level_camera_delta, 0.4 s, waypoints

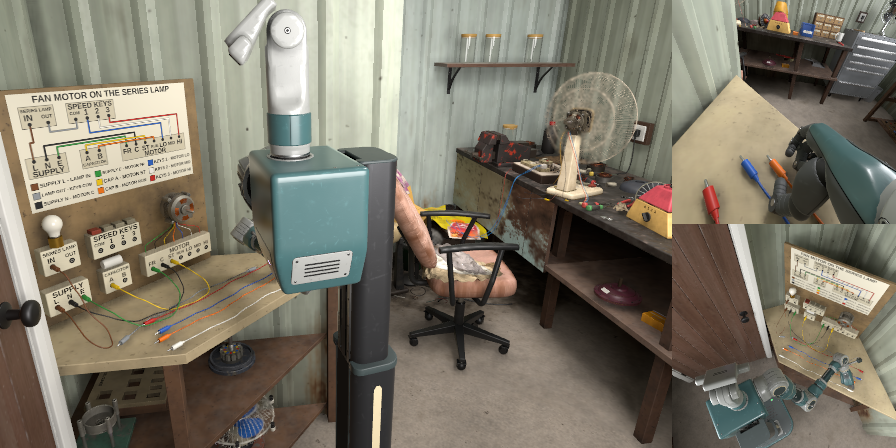R -163 705 1454, 4 90 44, 100 0 -10, 19, tips 17 23 107, 17 71 108, 6 43 74, -10 40 66, -22 39 59. Base. Camera 1520, 0 35 94, 100 0 0

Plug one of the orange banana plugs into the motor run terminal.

R500519505500500500499t500501500i499501500m500500500r500500500l500500499 B500500500
